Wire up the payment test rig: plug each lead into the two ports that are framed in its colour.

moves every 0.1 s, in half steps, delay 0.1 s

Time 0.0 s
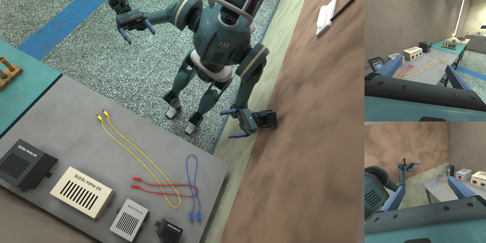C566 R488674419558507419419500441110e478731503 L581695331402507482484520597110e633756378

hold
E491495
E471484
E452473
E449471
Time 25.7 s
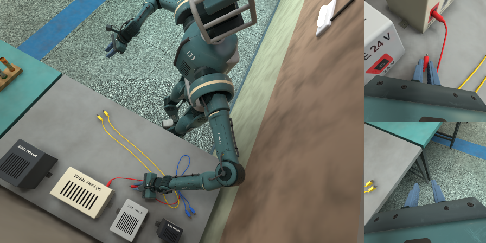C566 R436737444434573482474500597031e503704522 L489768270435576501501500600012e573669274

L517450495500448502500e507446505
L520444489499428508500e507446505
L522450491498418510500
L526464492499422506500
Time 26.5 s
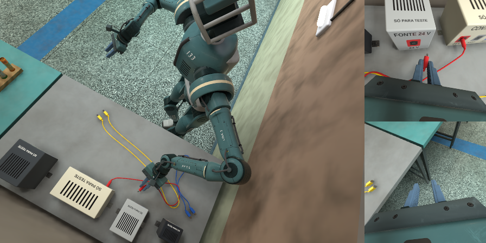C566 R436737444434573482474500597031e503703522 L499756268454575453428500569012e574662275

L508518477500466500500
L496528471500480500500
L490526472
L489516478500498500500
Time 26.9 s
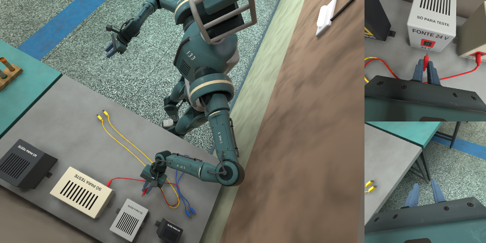C566 R436737444434573482474500597031e503703522 L501761262469575442411500546012e572672274

L492506485
L495502491
hold
hold
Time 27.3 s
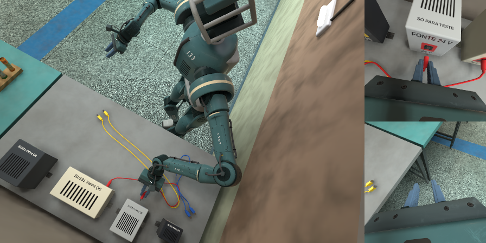C566 R436737444434573482474500597031e503703522 L499762260469575442411500546012e571673274

hold
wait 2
L497502493
L494504489500498500500
L494502489
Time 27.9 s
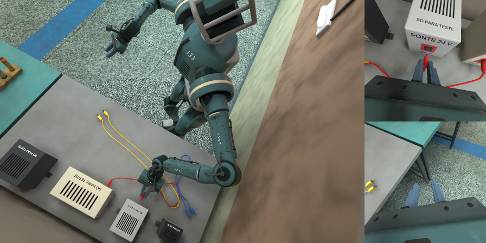C566 R436737444434573482474500597031e503703522 L499762259469575442411500546012e571673274

L495500491
L495500491
L495500491
L494500489
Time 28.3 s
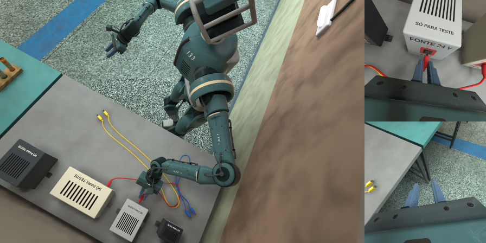C566 R436737444434573482474500597031e503703522 L497763257470575442411500546012e571674274

L494500489
hold
hold
hold
L500500498
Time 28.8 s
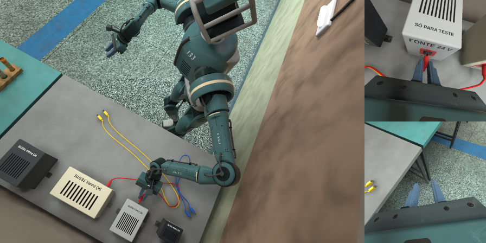C566 R436737444434573482474500597031e503703522 L497763256470576443411500546012e571674274

L505500507
L508500515
L511500520
L508500515
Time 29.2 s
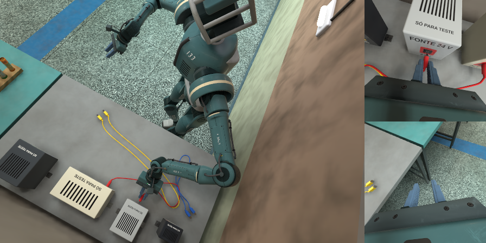C566 R436737444434573482474500597031e503703522 L498763258470575442411500546012e571674274

L505500509
L503500505
L502500502
hold
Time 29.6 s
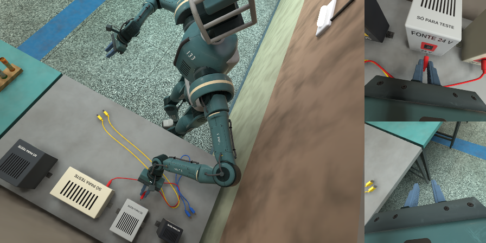C566 R436737444434573482474500597031e503703522 L499763260470575442411500546012e571674274

hold
hold
L497498493
L494496489
L492496487
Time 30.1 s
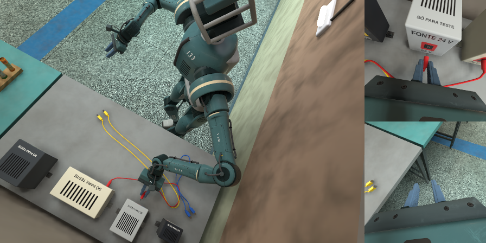C566 R436737444434573482474500597031e503703522 L499762260470575442411500546012e571674274

L494498487
L496500489
L496500489
L494500489
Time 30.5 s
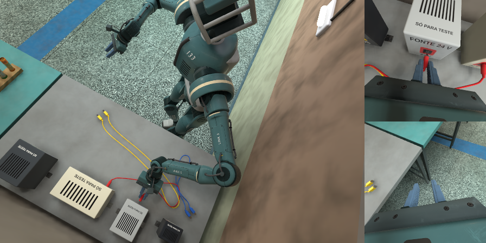C566 R436737444434573482474500597031e503703522 L497762257470575442411500546012e571674274

L493500491
L495500493
L497500495
L497500495498502500500
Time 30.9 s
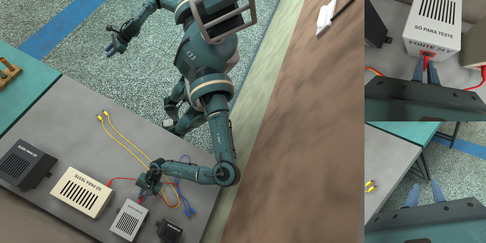C566 R436737444434573482474500597031e503703522 L497762255470576442411500546012e571674274

hold
hold
L494500489
L491500482498500502500
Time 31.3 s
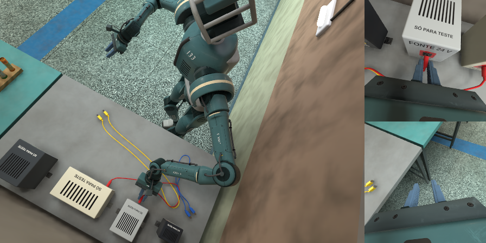C566 R436737444434573482474500597031e503703522 L497762255470576442411501546012e571674274

L488498476
L484498471495500503500
hold
hold
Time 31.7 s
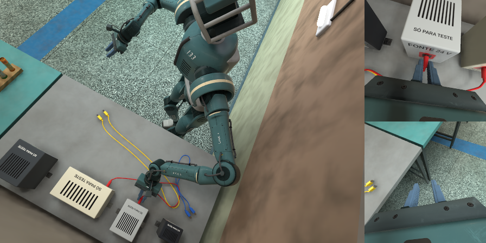C566 R436737444434573482474500597031e503703522 L496762254470576442411500546012e571675274

L494500489496500501500
L500500498498500502500
L500500500
L500500500
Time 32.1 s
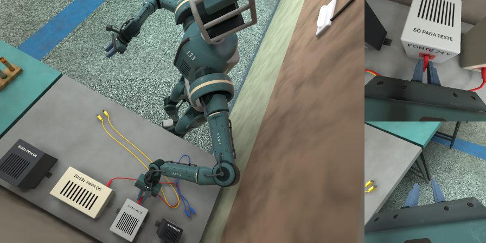C566 R436737444434573482474500597031e503703522 L496762254470576442411500546012e571674274

hold
hold
L502500502
hold
hold
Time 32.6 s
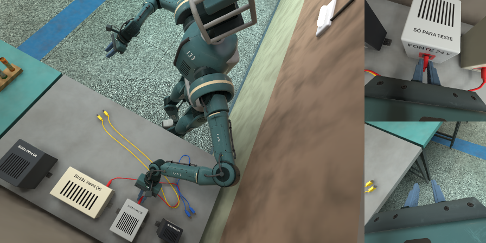C566 R436737444434573482474500597031e503703522 L496762254469575442411500546012e571674274

hold
hold
L501500504500500500511
hold
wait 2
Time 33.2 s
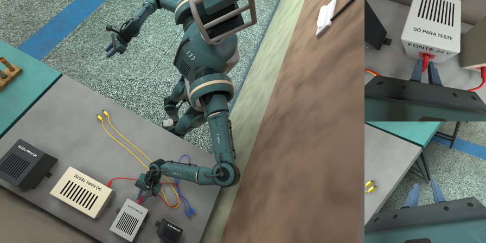C566 R436737444434573482474500597031e503703522 L496762255469575442411500546020e571674274

L504494503500500500509
L506484511
L514466527
L519446544
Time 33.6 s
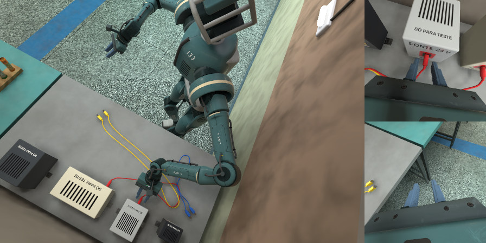C566 R436737444434573482474500597031e503703522 L497761256469575442411500546032e571673274

L517432559
L503428571
L484434578
L467442582
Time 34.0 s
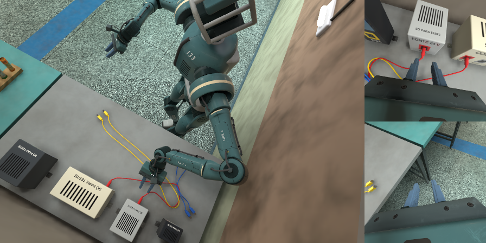C566 R436737444434573482474500597031e503703522 L500747268469575442411500546032e574664274

L462456571
L468470552
L481484529
L492494511
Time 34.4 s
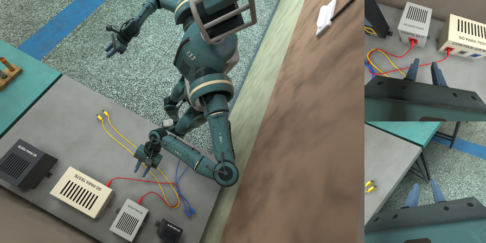C566 R436737444434573482474500597031e503703522 L492736283469575442411500546032e569676274

hold
hold
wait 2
B500499501
B501496506
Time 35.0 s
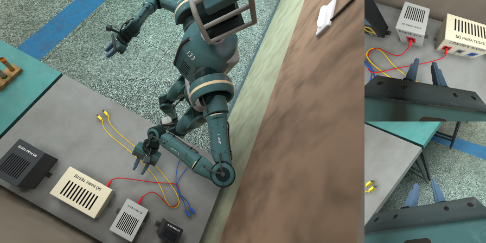C566 R436737444434573482474500597031e503703522 L492736284469575442411500546032e568677274

B503490516
B506483527
B508477537
B510472544
